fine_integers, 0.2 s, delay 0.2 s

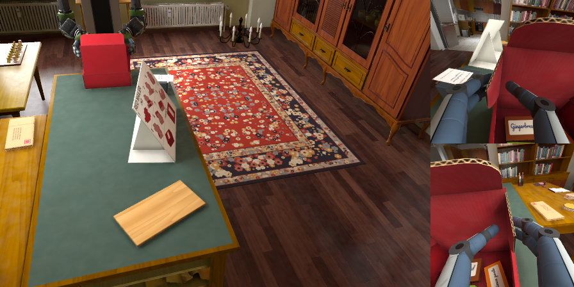R 639 -153 177, 96 -6 -27, -6 -100 0, 20, tips 0 -14 145, 12 22 147, -12 23 147. L 657 57 178, 96 -8 -27, -9 -100 0, 19, tips 0 14 146, 12 -21 148, -12 -23 147. Base. Camera 2459 -90 942, -74 29 -61, 32 95 6
63938,-15347,17732,24745,-739,18729,1963,0,-1440,14548,1152,2181,14749,-1151,2287,14716,65656,5663,17791,24596,-1021,18637,1904,0,1413,14550,1152,-2068,14754,-1151,-2332,14720,0,0,0

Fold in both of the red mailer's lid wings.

63511,-15021,17897,24925,-498,18782,1055,0,-651,14550,1152,1912,14674,-1151,2083,14662,65164,5281,17858,24571,-1336,18528,1001,0,612,14556,1152,-1863,14675,-1151,-2161,14685,-11,-1,0
